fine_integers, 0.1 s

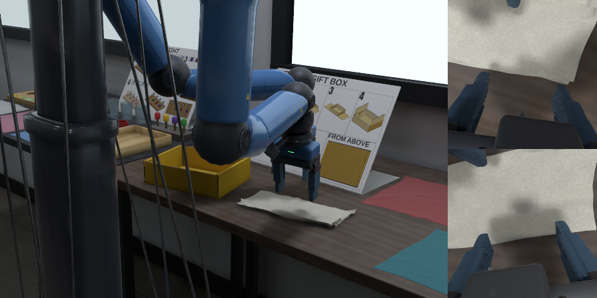R 372 -146 68, 14 5 -99, 16 -99 -3, 76. L 460 -64 71, -12 -2 -99, -15 99 -1, 76. Base. Camera -687 -894 553, 70 65 -29, 68 -73 1
37210,-14565,6771,-30827,-2375,-2208,7558,45986,-6440,7119,2197,-30083,226,7582,0,0,0

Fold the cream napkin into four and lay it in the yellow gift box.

36202,-12862,5643,-31178,-2033,-2470,7558,45323,-10235,5886,1915,-29785,247,7582,-2,-13,-1
